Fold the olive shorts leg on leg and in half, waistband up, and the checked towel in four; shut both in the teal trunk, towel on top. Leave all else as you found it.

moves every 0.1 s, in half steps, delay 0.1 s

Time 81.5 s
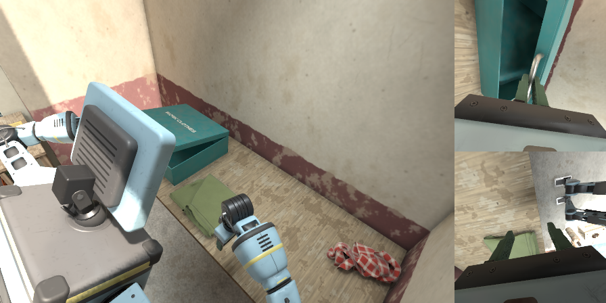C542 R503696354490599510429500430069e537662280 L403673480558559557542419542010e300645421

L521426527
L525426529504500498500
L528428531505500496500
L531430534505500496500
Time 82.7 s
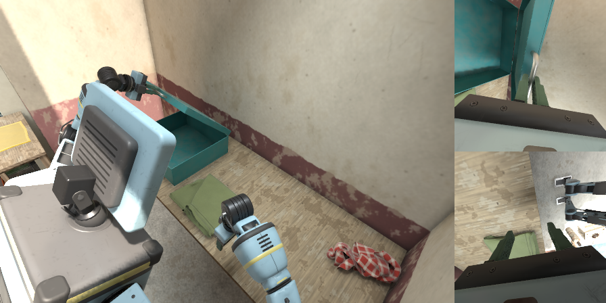C542 R503696354490599510429500430069e537662280 L423630499562552560537414536010e342662449

L542452546
L542458543504500498500
L538462541505500496500
L534470536
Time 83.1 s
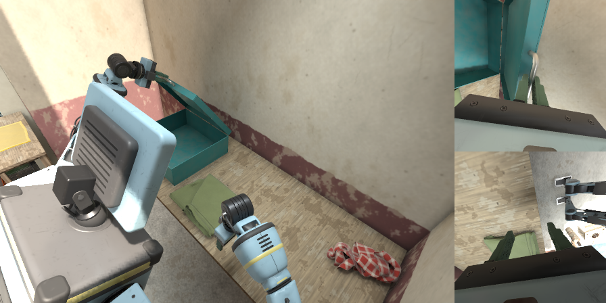C542 R503696354490599510429500430069e537662280 L432620508562549561535413534010e357655451

L528474531
L519482523
L511488516504498498500
L504494509
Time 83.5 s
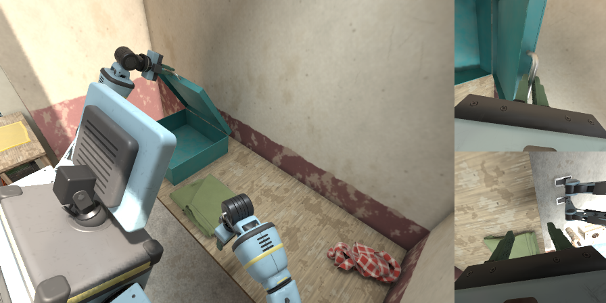C542 R503697354490599510429500430069e537662280 L438615514563548561534412534010e366650451

L498498503501500498500
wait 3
L496500500 B501501500
L495500497 B502501500
L495500497 B503501500
